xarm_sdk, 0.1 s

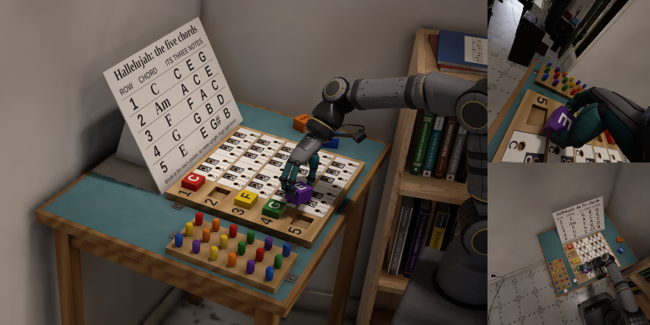R 443 58 83, -4 12 -99, 43 90 9, 39, tips 13 11 104, 20 62 105, 6 63 105. Base. Camera 53 1284 918, 33 -78 -52, -90 -43 7
arm.set_servo_cartesian([442.8, 57.9, 82.6, 174.8, -5.0, 154.9])
arm.set_gripper_position(410)
arm.move_thumb(12.9, 11.0, 104.4)
arm.move_index(19.6, 62.3, 105.0)
arm.move_middle(5.6, 62.8, 104.6)
base.move(0.0, 0.0, 0.0)

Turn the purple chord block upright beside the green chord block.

arm.set_servo_cartesian([425.0, 75.1, 76.8, 172.6, -7.5, 174.2])
arm.set_gripper_position(254)
arm.move_thumb(14.0, 27.5, 101.8)
arm.move_index(18.7, 52.9, 103.2)
arm.move_middle(5.3, 54.4, 102.1)
base.move(-0.1, 0.0, 0.0)
